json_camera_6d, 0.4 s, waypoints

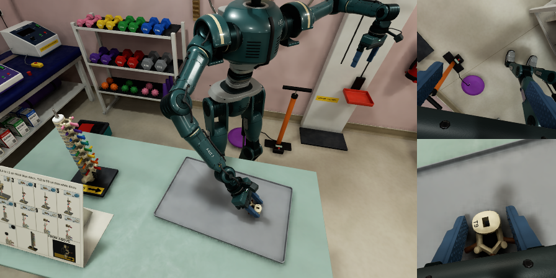R 193 270 894, 64 69 34, -35 65 -67, 52. L 719 -362 1068, -2 72 70, -87 33 -37, 110. Base. Camera 840, 2 -71 -70
{"right": {"position": [0.193, 0.270, 0.894], "rotation": [0.680, -0.314, -0.662, -0.350, 0.654, -0.670], "gripper": 0.052}, "left": {"position": [0.719, -0.362, 1.068], "rotation": [0.494, 0.613, -0.616, -0.869, 0.330, -0.368], "gripper": 0.110}, "base": [0.000, 0.000, 0.000]}

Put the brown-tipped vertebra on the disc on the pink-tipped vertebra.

{"right": {"position": [0.192, 0.272, 0.896], "rotation": [0.680, -0.314, -0.662, -0.350, 0.654, -0.670], "gripper": 0.045}, "left": {"position": [0.719, -0.362, 1.068], "rotation": [0.494, 0.613, -0.616, -0.869, 0.330, -0.368], "gripper": 0.110}, "base": [0.000, 0.000, 0.000]}
